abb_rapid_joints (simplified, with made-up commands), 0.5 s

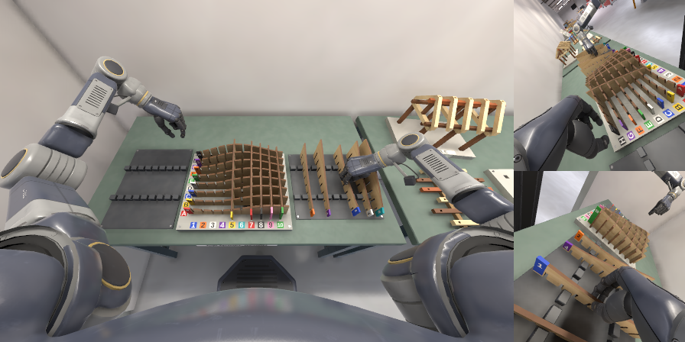R joints 69 70 -97 61 113 -78 -105, 449 -374 51, 4 0 -100, 0 100 0, 1, tips 15 39 124, 24 55 125, 6 55 125, -9 41 58, -21 40 53. L joints 43 79 -70 45 105 -97 -86, 558 296 201, -6 0 -100, 0 100 0, 10, tips 15 -29 124, 15 -65 125, 7 -43 74, -10 -40 66, -21 -40 59. Torso joints 672. Base. Head 0 57. Camera 104 0 664, 54 0 -84, 0 -100 0
T_ROB_R: MoveAbsJ [69.4,69.8,-97.2,61.2,113.3,-78.3,-105.0], v10, fine, tool0;
T_ROB_R: g_MoveTo 0.8;
T_ROB_R: Set_thumb [15.0,38.8,124.2];
T_ROB_R: Set_index [24.4,54.6,125.0];
T_ROB_R: Set_middle [6.3,54.6,125.2];
T_ROB_R: Set_ring [-9.5,40.6,58.3];
T_ROB_R: Set_little [-21.3,40.4,52.9];
T_ROB_L: MoveAbsJ [42.7,78.9,-70.2,44.6,105.1,-97.4,-85.6], v10, fine, tool0;
T_ROB_L: g_MoveTo 9.8;
T_ROB_L: Set_thumb [15.0,-29.3,124.1];
T_ROB_L: Set_index [15.2,-64.8,125.5];
T_ROB_L: Set_middle [6.6,-43.2,74.4];
T_ROB_L: Set_ring [-9.6,-40.4,65.9];
T_ROB_L: Set_little [-20.9,-39.5,59.0];
Set_torso [672.2];
Set_base [0.0,0.0,0.0];
Set_head [0.1,57.3];

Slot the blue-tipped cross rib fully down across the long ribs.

T_ROB_R: MoveAbsJ [73.2,78.4,-92.5,69.0,120.2,-83.6,-99.9], v200, fine, tool0;
T_ROB_R: g_MoveTo 0.0;
T_ROB_R: Set_thumb [17.2,58.5,116.5];
T_ROB_R: Set_index [22.1,45.6,121.6];
T_ROB_R: Set_middle [5.4,44.6,120.2];
T_ROB_R: Set_ring [-10.3,42.6,55.7];
T_ROB_R: Set_little [-21.2,41.1,51.6];
T_ROB_L: g_MoveTo 9.6;
T_ROB_L: Set_thumb [15.1,-29.2,124.1];
T_ROB_L: Set_index [15.0,-64.8,124.7];
T_ROB_L: Set_ring [-9.6,-40.4,65.5];
T_ROB_L: Set_little [-20.7,-39.5,59.1];
Set_base [0.2,-0.2,0.0];
